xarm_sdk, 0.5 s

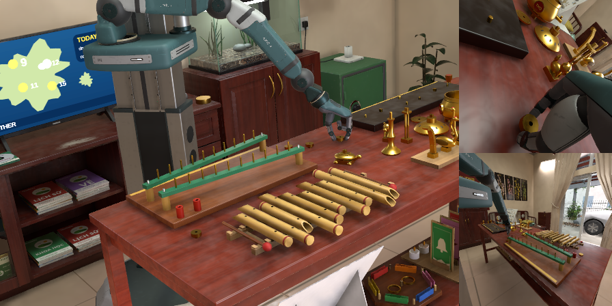R -110 675 801, 0 0 -100, -22 97 0, 14, tips 15 26 124, 15 66 126, 7 44 66. Base. Camera 1891 1069 1551, -87 -34 -36, -33 94 -10
arm.set_servo_cartesian([-110.4, 674.9, 801.2, 179.8, 0.0, -167.0])
arm.set_gripper_position(121)
arm.move_thumb(15.0, 26.4, 124.0)
arm.move_index(14.8, 65.6, 125.6)
arm.move_middle(6.7, 44.5, 66.0)
base.move(0.0, 0.0, 0.0)

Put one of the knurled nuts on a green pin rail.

arm.set_servo_cartesian([-98.0, 661.2, 890.6, 180.2, 0.1, -167.8])
arm.set_gripper_position(0)
arm.move_thumb(15.3, 31.6, 123.4)
arm.move_index(16.1, 59.7, 124.3)
arm.move_middle(6.6, 44.7, 66.2)
base.move(-0.1, 0.0, 0.0)
